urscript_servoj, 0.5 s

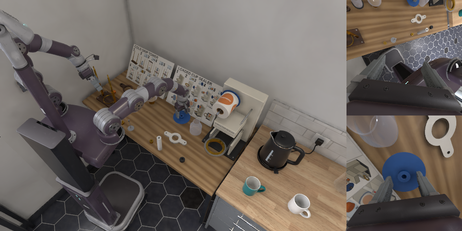R joints 19 81 1 57 0 42 -79, 555 -365 93, -1 0 -100, -86 51 1, 62. L joints -13 -11 4 139 36 43 129, 280 46 437, 6 -43 -90, -62 -73 30, 94. Torso joints 918. Base. Camera -413 -777 1352, 57 28 -77, 44 -90 -1
servoj([0.3399, 1.4087, 0.0112, 0.9933, -0.0046, 0.7342, -1.3734]) # right
rq_move(87) # right
servoj([-0.2232, -0.1868, 0.0785, 2.4313, 0.6352, 0.7524, 2.2566]) # left
rq_move(0) # left
set_torso([0.918])
set_base([0.000, 0.000, 0.0000])

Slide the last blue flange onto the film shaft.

servoj([0.3394, 1.4568, 0.0101, 0.9517, -0.0051, 0.7237, -1.3722]) # right
set_base([0.000, 0.000, 0.0003])
